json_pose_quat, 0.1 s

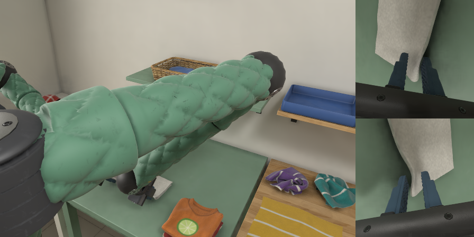R 592 -91 828, 61 7 -79, 79 -3 61, 22. L 592 94 827, 61 -9 -79, -79 -2 -61, 22. Base. Camera -31 -546 1558, 77 43 -46, 50 -87 3
{"right": {"position": [0.592, -0.091, 0.828], "rotation": [0.202, 0.672, 0.666, 0.254], "gripper": 0.022}, "left": {"position": [0.592, 0.094, 0.827], "rotation": [0.197, -0.666, 0.671, -0.261], "gripper": 0.022}, "base": [0.000, 0.000, 0.000]}

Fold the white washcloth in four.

{"right": {"position": [0.585, -0.093, 0.838], "rotation": [0.188, 0.674, 0.671, 0.247]}, "left": {"position": [0.586, 0.095, 0.837], "rotation": [0.188, -0.669, 0.673, -0.251]}}
